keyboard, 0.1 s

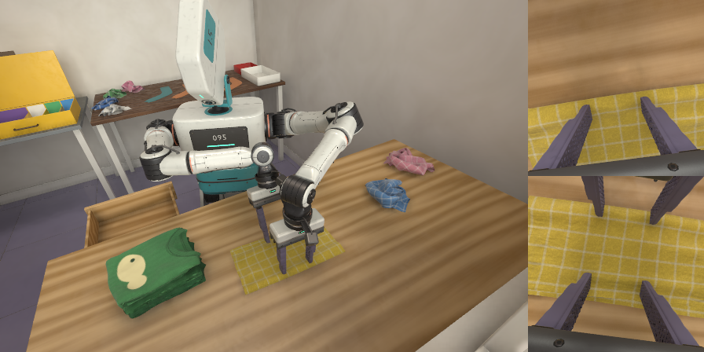R 10 619 545, 14 94 -31, -92 1 -39, 71. L 53 622 439, 0 100 0, -92 0 -39, 71. Base. Camera 1450, -3 59 81, 100 6 0

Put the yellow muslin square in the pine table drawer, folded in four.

R> f4 L> f5
